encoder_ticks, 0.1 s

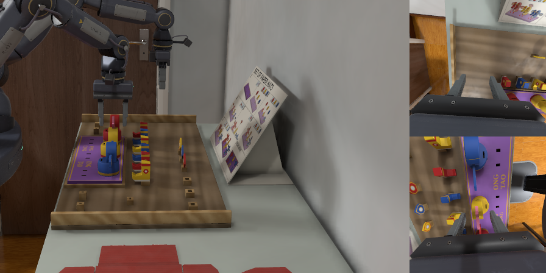R joints -24 42 10 90 -27 62 137, 455 2 138, -1 0 -100, -100 0 1, 55. L joints 3 46 -8 52 -14 80 -6, 611 324 183, 0 0 -100, 0 -100 0, 55. Torso joints 513. Base. Camera 515 -1694 631, 12 95 -30, 99 -11 4
1780,2530,2163,3074,1741,2757,3611,55,2077,2570,1959,2635,1884,2959,1983,55,513,0,0,2048

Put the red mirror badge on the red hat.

1778,2524,2165,3070,1744,2767,3607,55,2077,2570,1959,2636,1884,2959,1983,55,513,0,0,2048
